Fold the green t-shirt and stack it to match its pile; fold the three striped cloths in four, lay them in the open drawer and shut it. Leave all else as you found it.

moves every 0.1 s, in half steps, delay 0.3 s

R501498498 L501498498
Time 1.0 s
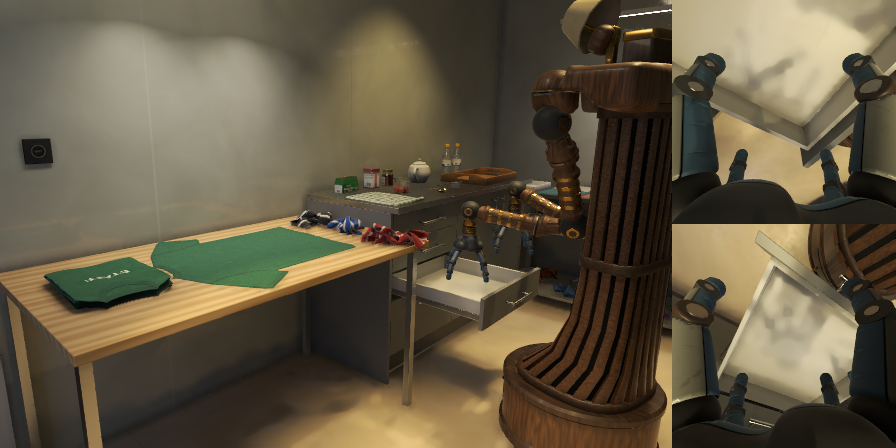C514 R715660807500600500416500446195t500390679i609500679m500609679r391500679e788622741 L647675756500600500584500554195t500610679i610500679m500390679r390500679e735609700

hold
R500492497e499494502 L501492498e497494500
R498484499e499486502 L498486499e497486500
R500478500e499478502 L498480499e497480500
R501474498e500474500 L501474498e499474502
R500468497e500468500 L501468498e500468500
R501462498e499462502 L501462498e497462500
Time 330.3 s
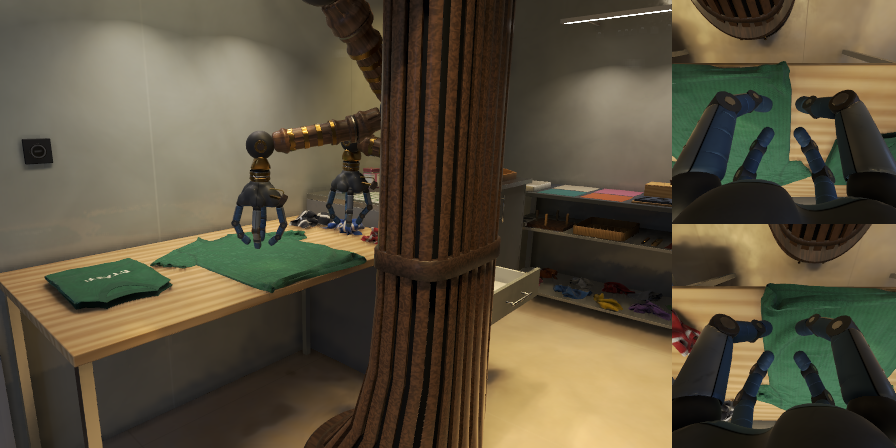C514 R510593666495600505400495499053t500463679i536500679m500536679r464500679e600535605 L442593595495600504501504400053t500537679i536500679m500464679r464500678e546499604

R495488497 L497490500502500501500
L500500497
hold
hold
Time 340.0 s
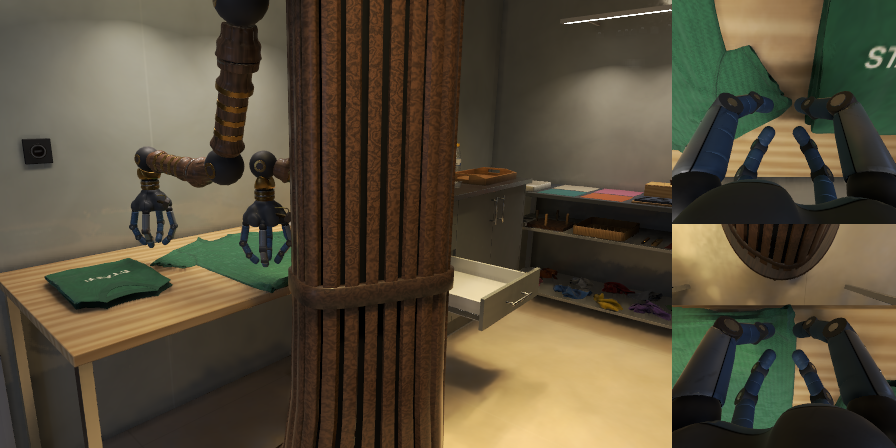C514 R448609593500600500400500499044t500468679i531500679m500532679r469500679e550550579 L342610648500600500501500400048t500534679i534500679m500466679r466500679e422538581

hold
hold
R500518497 L502516501
R498536496 L501534506
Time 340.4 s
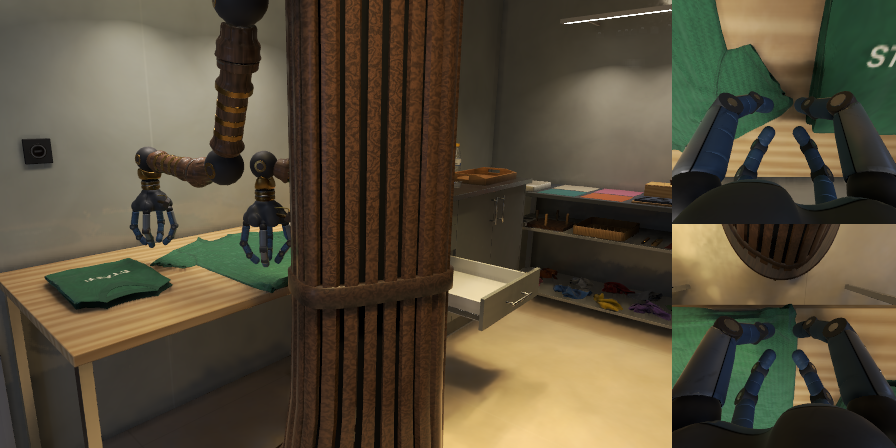C514 R448610594500600500400500499044t500468679i531500679m500532679r469500679e551550579 L343610649500600500501500400048t500534679i534500679m500466679r466500679e422538582

R496542495 L503540507
R495542497 L503540507
R498542496 L503540507502500501500
R499538494 L501538506
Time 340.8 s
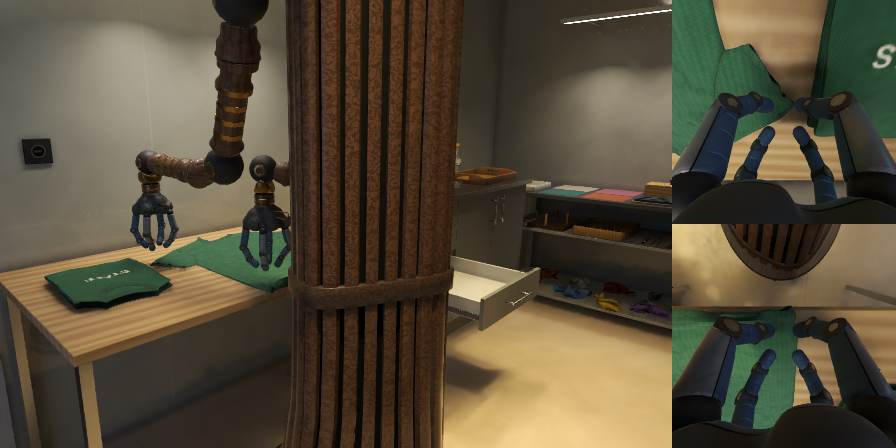C514 R448613593500600500400500499044t500468679i531500679m500532679r469500679e550550579 L343613649500600500501500400048t500534679i534500679m500466679r466500679e422538582

R501528496 L502526501
R501518498 L503514500
R501512498 L503510500
R503512500 L503510500
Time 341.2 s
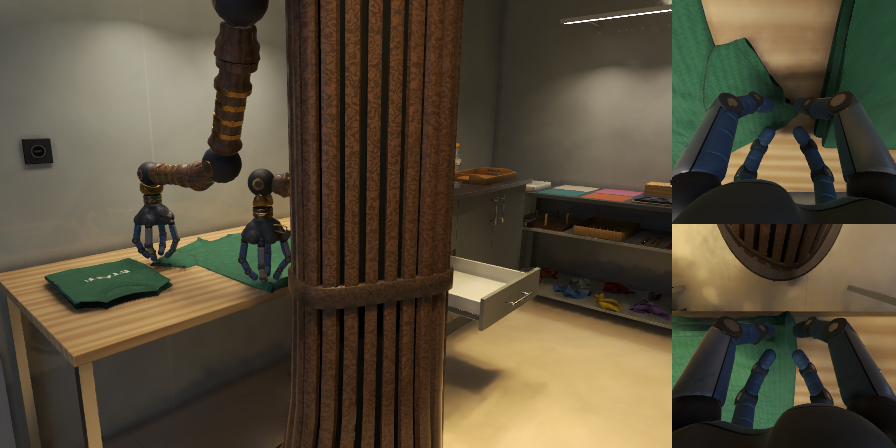C514 R446623593501600500400501499044t500468679i531500679m500532679r469500679e549550579 L342624652500600500501500400048t500534679i534500679m500466679r466500679e420537584

R503512500 L503512500
R503512500 L503512500
R501512498 L503510500
R501510498 L502510497
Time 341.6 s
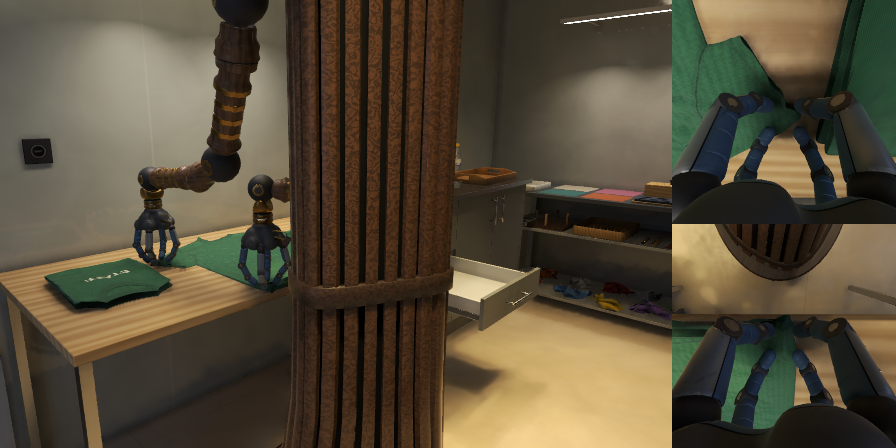C514 R446627593500600500400500499044t500468679i531500679m500532679r469500679e549550579 L342627652500600500501500400048t500534679i534500679m500466679r466500679e420536584

R503506500 L502508497
Rr499501500
Li502499501
Rt500499501 Lm501498501
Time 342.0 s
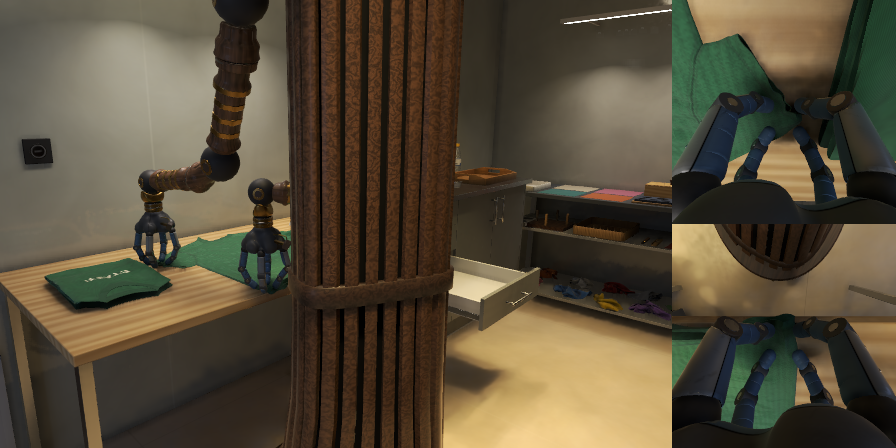C514 R446629593500600500400500499044t500469679i531500679m500532679r469499679e549550580 L343629652500600500501500400048t500534679i533500678m500467678r466500679e419536584

Rt500501501i498500500m500497500r502500501 Lt500496500i499499501m501501501r503500500
R503506500t500503499i493500497m500494498r505500498 L504506498t500496498i496499499m500503499r505500498
R504506501t500512494i481500491m500481491r518500492 L506506499t500490496i487499495m500513495r514500494
R506506502t500522488i467500481m500468481r532500481 L506506499t500481491i474499487m500526487r527500486
R506502502t500526484i463500475m500463475r537500475 L506504499t500474485i464500477m500537477r537500477
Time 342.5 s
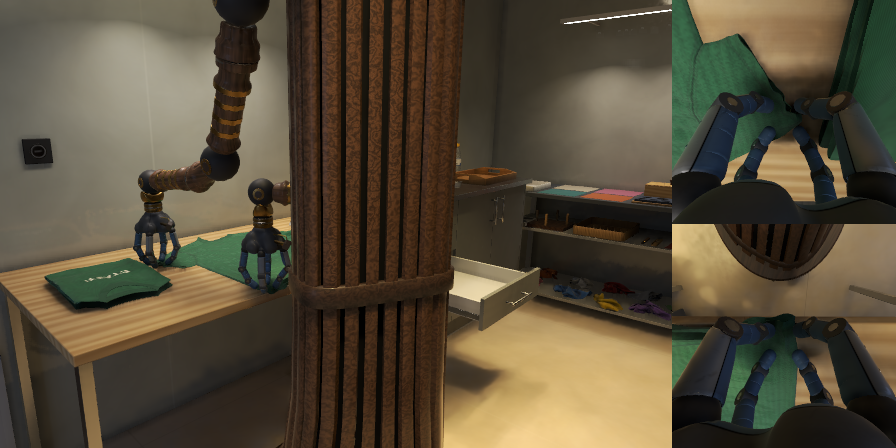C514 R446629593500600500400501499042t500470679i531500679m500531679r469500679e549550580 L343629652500600501501501400045t500533679i533501678m500467678r467500679e419536584

R506498502t500519488i473500481m500473481r527500481 L507500500t500477486i468500478m500532478r532500478
R506498502t500516490m498477484 L507496500t500482489i478500485m500525483r525500483
R506498502t500516490r524501483 L506496502
R506498502t500517490 Li478499485
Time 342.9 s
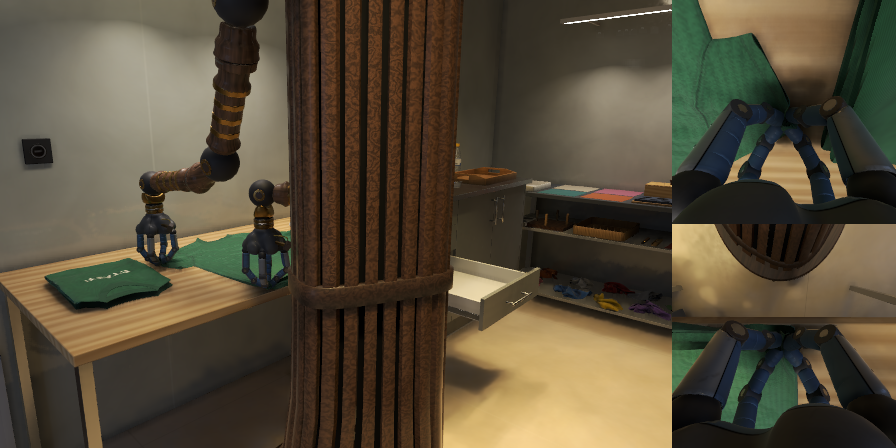C514 R447630593501600500400501499007t500484671i510500669m502511669r488499670e549550579 L343631652500600500501500400011t500517672i512500669m500486670r487500670e419536584

R506500502t500517489i476500482m498476483r525501482 L506498502t500481488i477499483m500526481r526499481
R505500503 L506498502
Rt500518489i475500482m498475482r526501481 Lm500527481r527499481
Lt500481487i476499482
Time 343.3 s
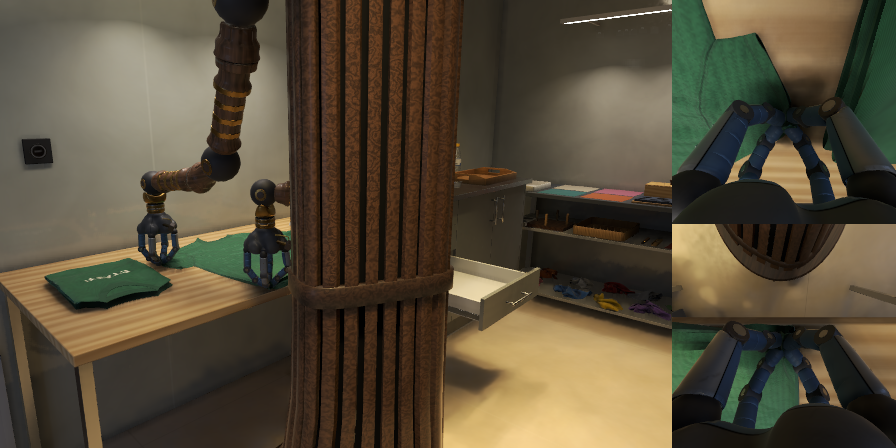C514 R448630594500600500400500499007t500485672i510500670m502511670r488499670e550550579 L344630653500600500501500400010t500516673i511501669m500487671r487501670e419536584

Rt500518488i475500481 Lm500527480
Rt500519488i474500480m498474481r527501480 Lt500480487m500527480r528499480
Rt500519487
Rm498473480 Lm500528479
Ri473500479r528501479 Lt500479486i475499481r528499479
hold
hold
Rt500520487 Lr529500479
hold
Li474499480m500529478
Rm498472479
hold
Rt500520486i472499478 Lr529499478
hold
hold
Rr529501478
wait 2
R503494500 L504488498
R503488500 L506480499
R504486501 L504480501
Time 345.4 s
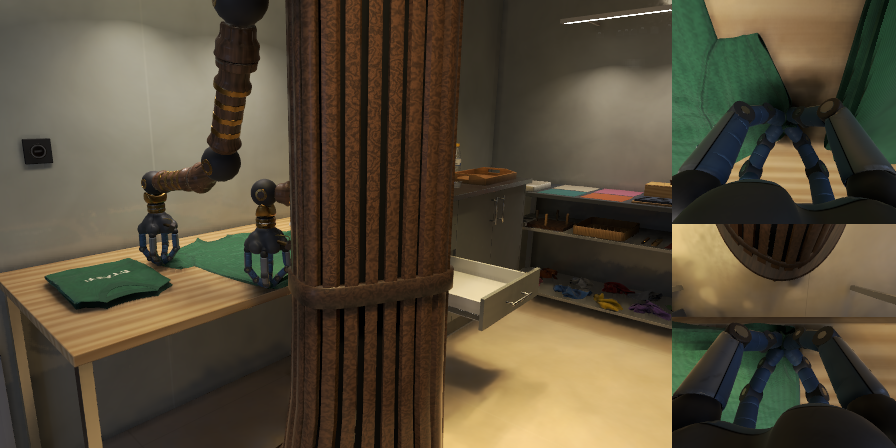C514 R448630594500600500400500499007t500485673i510501671m502512671r488499672e550550579 L344630653500600500501500400009t500516674i510501671m500487672r487501672e419536585

R504484501 L503480502
R503484500 L503478502
R503486500 L504478501
R503486500 L504478501
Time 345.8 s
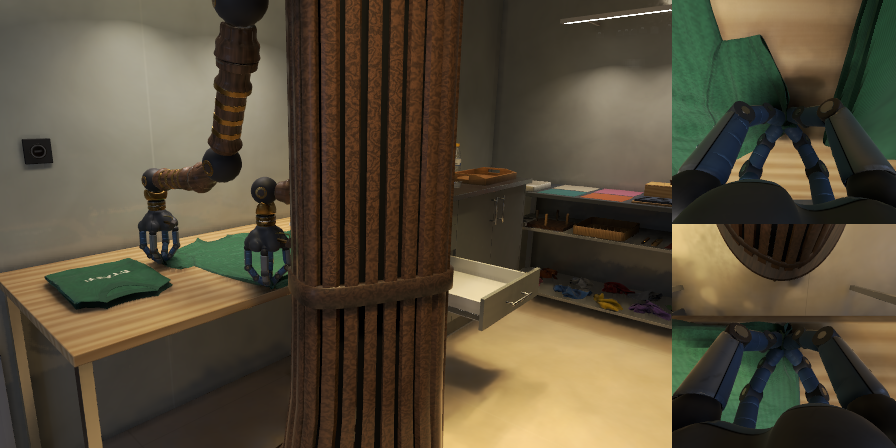C514 R448628595500600500400500499007t500485674i510500671m502511671r488499672e551551578 L345628653500600500501500400009t500516674i510501671m500487672r487501672e420537584

R503486500 L504482501
R503490500 L503488500
hold
hold
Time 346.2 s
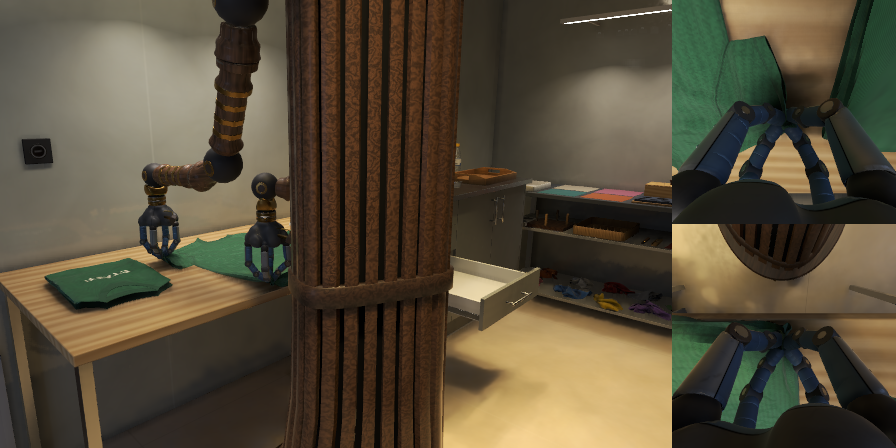C514 R448625595500600500400500499007t500485674i510500671m502511671r488499672e551551578 L345623654500600500501500400009t500516674i510501671m500487672r487501672e421537584

hold
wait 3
R503494500499500502500 L504476501502500501500
R504488501498500503500 L506458502503500502500
R506486502498500503500 L511452505502500504500
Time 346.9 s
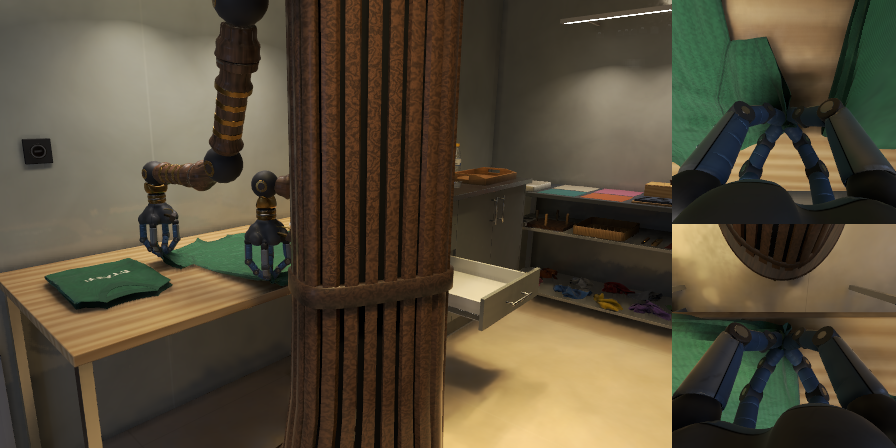C514 R448624595500600500400500499007t500485674i510500671m502511671r488499672e551551578 L345622654500600500501500400009t500516674i510501671m500487672r487501672e421537584

R509488501498500503500 L514454508502500504500
R508488503495500504500 L515454513
R508488506 L517458517502500501500
R509488509498500503500 L522460521503500502500
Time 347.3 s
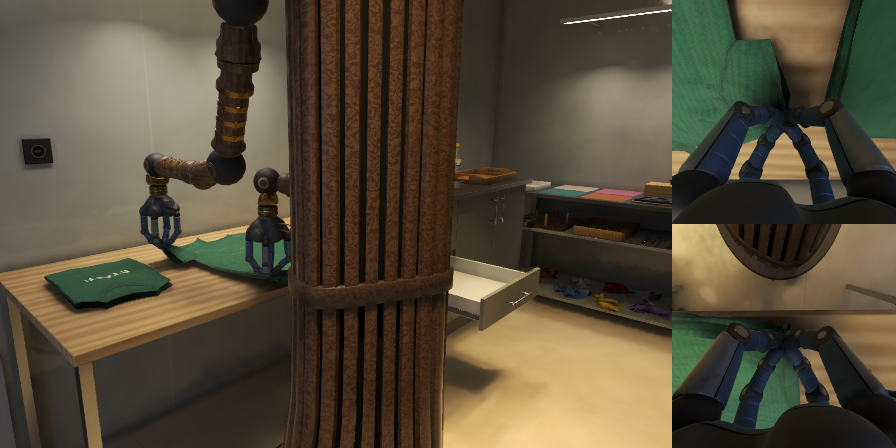C514 R449622595498600499400498499007t500485674i510500671m502511671r488499672e552551577 L347614655498600502501502400009t500516674i510501671m500487672r487501672e423538582

R511488508498500503500 L525460523503500502500
R513490509498500503500 L530462524503500502500
R516492509498498503500 L532464528502500504500
R515490510496500502500 L535466530502500504500
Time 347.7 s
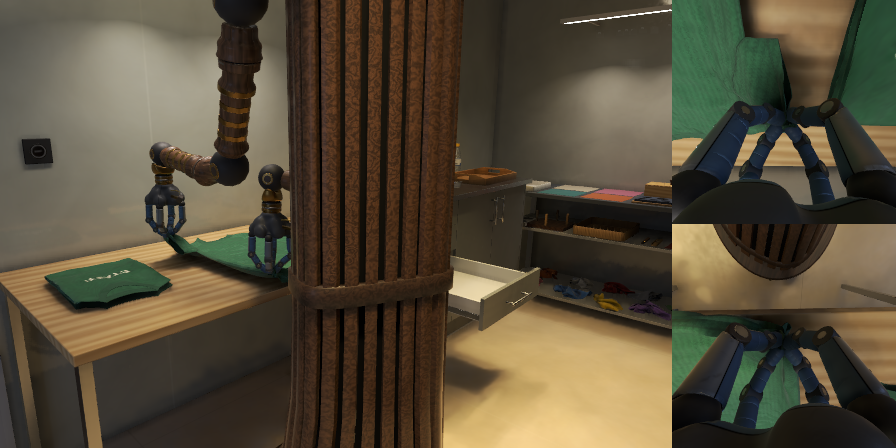C514 R450619597496600496400496499007t500485674i510500671m502511671r488499672e554551576 L350605660496600504502504400009t500516674i510501671m500487672r487501672e426539582

R515490513496500502500 L537468534
R515494513498500503500 L539474535503500502500
R515494513498500503500 L541476539
R517494514498500503500 L541478539503502502500
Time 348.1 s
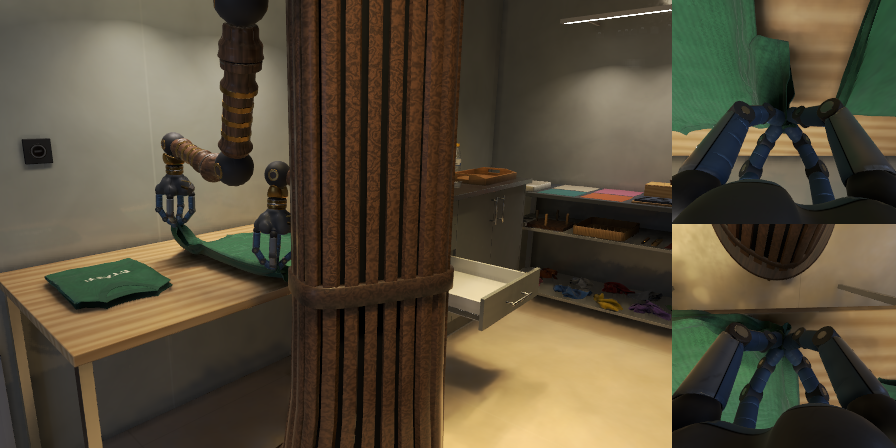C514 R453617599494600493400494499007t500485674i510500671m502511671r488499672e557551574 L357597666493600506501506400009t500516674i510501671m500487672r487501672e429539583

R518494516498500503500 L544480541503502502500
R520496514497500505500 L546484542503500502500
R520498514 L548488544503500502500
R518498516496500502500 L548492544503500502500
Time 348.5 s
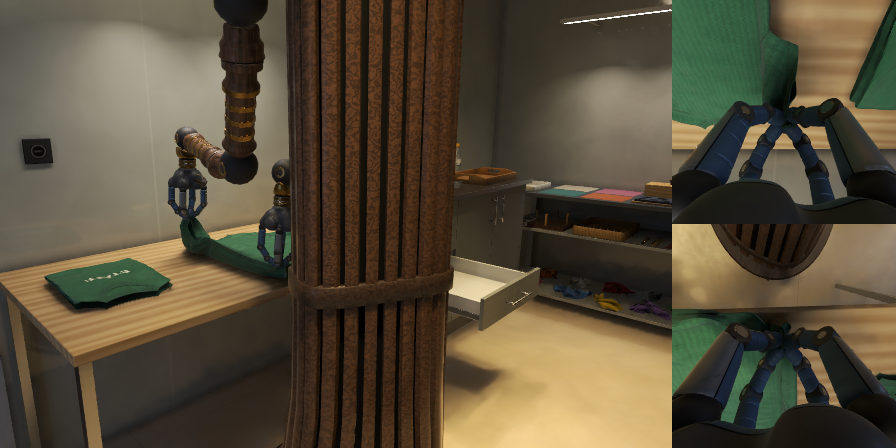C514 R456616603491599491400491499007t500485674i510500671m502511671r488499672e559551572 L366593675492599508501508400009t500516674i510501671m500487672r487501672e432538585

R517498517496500502500 L549494545505500503500
R520500517498500503500 L549498545505500503500
R520502514498500503500 L548502544503500502500
R518502516498500503500 L548504544503500502500
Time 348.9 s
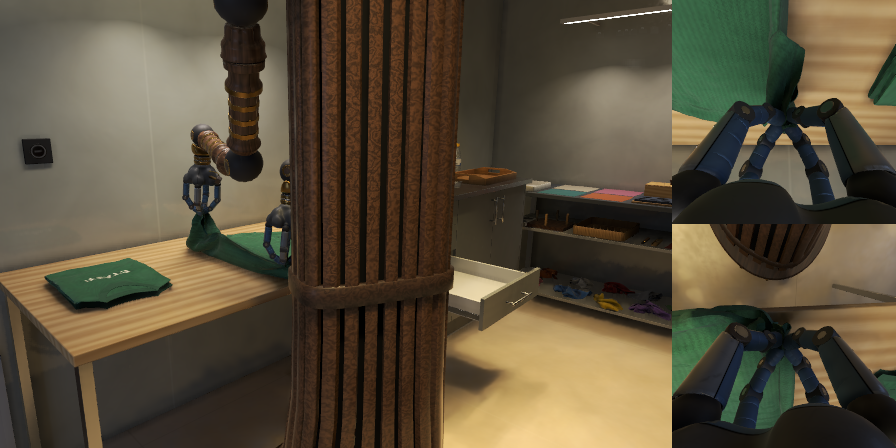C514 R460616606489599488401488499007t500485674i510500671m502511671r488499672e561551570 L376591686490599510501510401009t500516674i510501671m500487672r487500672e434537589

R517502517498500503500 L548508544503500502500
R518504516496500502500 L546512542505500503500
R518506516496500502500 L544516541
R517506514498500503500 L543520540503502502500
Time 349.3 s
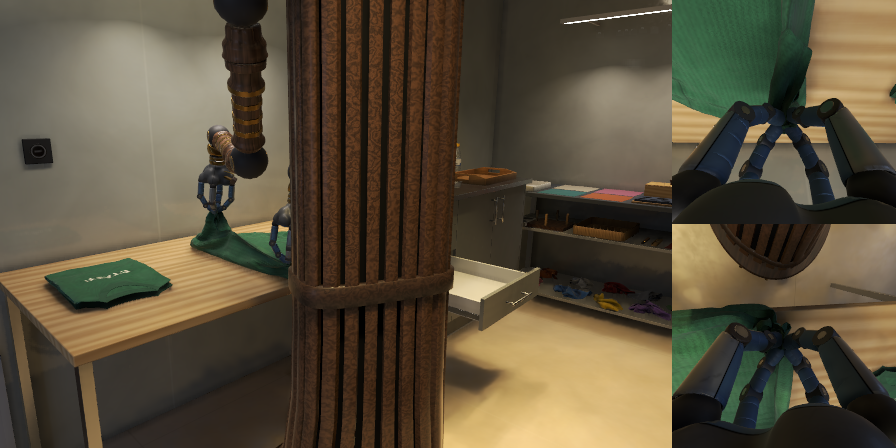C514 R463616610486598486401486499007t500485674i510500671m502511671r488499672e563550568 L386592696487598512501513401009t500516674i510501671m500487672r487500672e438535592

R516506512498500503500 L541522536505500503500
R516508512498500503500 L538524532505500503500
R514508512498500503500 L536526533
R512508511498500503500 L534530532503500502500
